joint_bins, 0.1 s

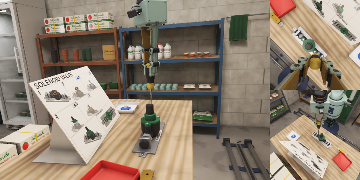R joints -17 25 112 -1 42 -21, 669 199 260, 1 0 -100, 62 -78 1, 32. Torso joints 162. Camera 520 949 362, 27 -93 -23, -96 -27 -6

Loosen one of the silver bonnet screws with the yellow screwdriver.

128 128 128 128 128 97 32 128
